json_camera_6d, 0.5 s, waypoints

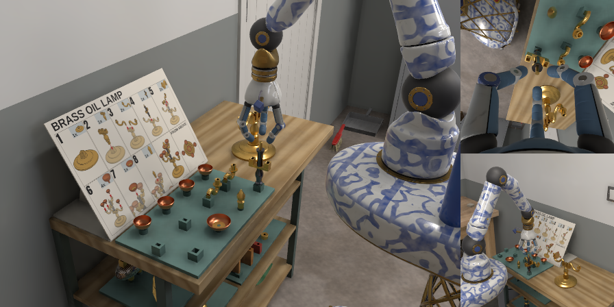R 78 -47 1167, -1 87 49, -76 -32 56, 37, tips 0 -26 147, 23 13 147, -23 13 146. Base. Camera 712, 1 -87 -49
{"arm": {"position": [0.078, -0.047, 1.167], "rotation": [-0.645, 0.369, -0.670, -0.764, -0.323, 0.558], "gripper": 0.037, "thumb": [0.000, -0.026, 0.147], "index": [0.023, 0.013, 0.147], "middle": [-0.023, 0.013, 0.146]}, "base": [0.000, 0.000, 0.000]}

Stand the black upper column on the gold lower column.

{"arm": {"position": [0.077, -0.014, 1.186], "rotation": [-0.644, 0.378, -0.665, -0.765, -0.328, 0.554], "gripper": 0.016, "thumb": [0.000, -0.015, 0.144], "index": [0.011, 0.006, 0.143], "middle": [-0.012, 0.006, 0.142]}, "base": [0.000, 0.000, 0.000]}
